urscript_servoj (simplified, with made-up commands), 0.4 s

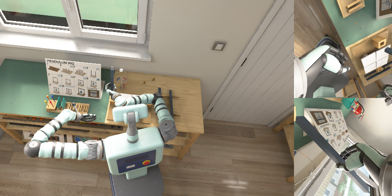R joints 81 25 -55 120 31 -110 19, 544 39 258, 93 -34 -14, 35 94 0, 14, tips 13 26 105, 20 53 105, 5 52 106. L joints 45 106 -43 131 154 -54 125, 381 202 148, 3 -99 -13, 3 -13 99, 15, tips 12 -25 104, 20 -53 105, 5 -53 105. Torso joints 165. Base. Camera -348 122 1486, 50 -20 -84, -27 -96 7
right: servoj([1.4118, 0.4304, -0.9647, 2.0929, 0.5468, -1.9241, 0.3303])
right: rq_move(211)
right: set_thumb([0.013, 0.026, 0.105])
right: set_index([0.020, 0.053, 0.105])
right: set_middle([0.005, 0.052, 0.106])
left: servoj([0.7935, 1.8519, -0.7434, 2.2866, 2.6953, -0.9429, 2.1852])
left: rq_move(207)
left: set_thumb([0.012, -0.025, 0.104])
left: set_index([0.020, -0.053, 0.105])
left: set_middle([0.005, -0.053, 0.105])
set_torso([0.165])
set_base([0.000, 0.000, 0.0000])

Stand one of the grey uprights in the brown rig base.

right: servoj([1.3868, 0.4295, -1.1219, 2.0645, 0.3086, -1.8535, 0.3510])
right: rq_move(255)
right: set_thumb([0.013, 0.034, 0.103])
right: set_index([0.020, 0.051, 0.104])
right: set_middle([0.005, 0.048, 0.104])
left: servoj([0.7928, 1.8522, -0.7436, 2.2864, 2.6965, -0.9423, 2.1832])
left: rq_move(206)
left: set_thumb([0.012, -0.026, 0.104])
left: set_middle([0.005, -0.054, 0.105])
set_base([0.000, 0.000, 0.0003])
